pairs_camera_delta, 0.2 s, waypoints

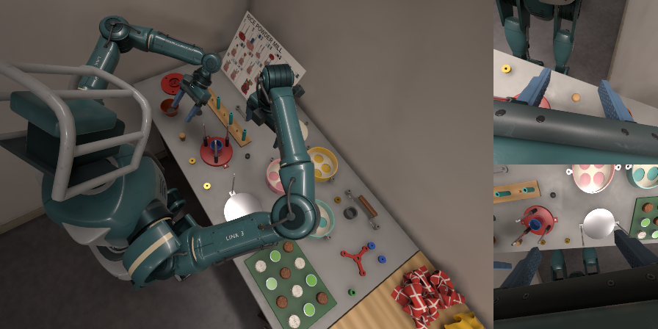R 48 -101 762, -9 43 90, 66 71 -27, 110. L -237 -193 936, -59 70 40, -65 -71 27, 72. Base. Camera 1020, 9 -43 -90

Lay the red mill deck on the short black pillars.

R: position x=+0 y=+0 z=+0 rotation rx=+0.1 ry=+0.0 rz=+0.0 | L: position x=+0 y=+0 z=+0 rotation rx=+0.0 ry=-0.1 rz=+0.1 | base forward=+4 left=-9 turn_left=+3.7
